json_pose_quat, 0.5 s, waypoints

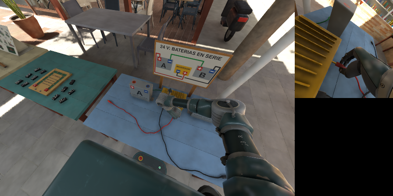R 489 -46 809, 11 -1 -99, -5 -100 0, 9, tips 15 33 124, 23 57 126, 6 56 125, -11 43 56, -22 42 51. Base. Head 22 57. Camera 120 25 1521, 51 21 -84, 38 -93 0
{"arm": {"position": [0.489, -0.046, 0.809], "rotation": [0.001, 0.998, -0.026, 0.053], "gripper": 0.009, "thumb": [0.015, 0.033, 0.124], "index": [0.023, 0.057, 0.126], "middle": [0.006, 0.056, 0.125], "ring": [-0.011, 0.043, 0.056], "little": [-0.022, 0.042, 0.051]}, "base": [0.000, 0.000, 0.000], "head": [0.385, 0.987]}

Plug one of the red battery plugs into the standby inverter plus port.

{"arm": {"position": [0.496, -0.046, 0.808], "rotation": [0.000, 0.998, -0.022, 0.053], "gripper": 0.000, "thumb": [0.017, 0.051, 0.118], "index": [0.021, 0.046, 0.121], "middle": [0.005, 0.048, 0.121], "ring": [-0.010, 0.043, 0.056], "little": [-0.022, 0.041, 0.051]}}
